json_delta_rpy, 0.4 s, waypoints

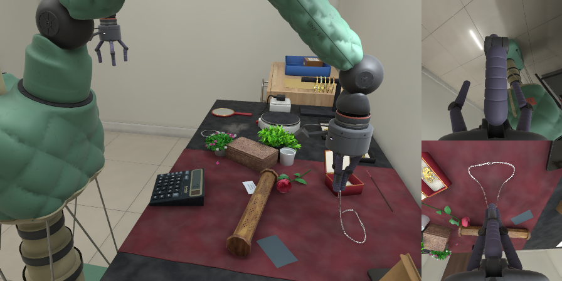R 9 -804 101, 0 0 -100, -87 -50 0, 2. L 544 -2 234, 0 0 -100, 0 -100 0, 102. Camera -617 -648 477, 89 19 -42, 21 -98 0

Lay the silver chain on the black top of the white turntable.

{"right": {"position": {"x": 2.4, "y": 1.2, "z": 34.1}, "rotation": {"roll": -0.2, "pitch": -0.3, "yaw": 0.0}, "grip": 0.00}, "left": {"position": {"x": 0.0, "y": 0.2, "z": 0.0}, "rotation": {"roll": 0.0, "pitch": -0.1, "yaw": 0.0}}}
